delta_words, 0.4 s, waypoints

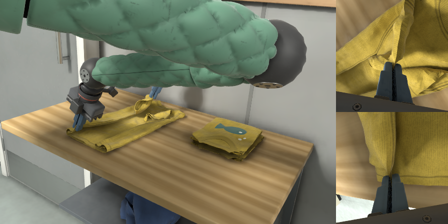R -264 422 905, -36 90 25, 75 44 -50, 3. L -36 376 1105, -42 91 -4, 90 42 9, 3. Base. Camera 1283, 2 37 93, 100 -5 0

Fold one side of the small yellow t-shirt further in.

R right 8 down 10 near 5 tipaway 4 tipleft 7 open 2 L right 17 down 26 near 12 tipnear 1 ccw 4 tipleft 7 open 2 B500500500
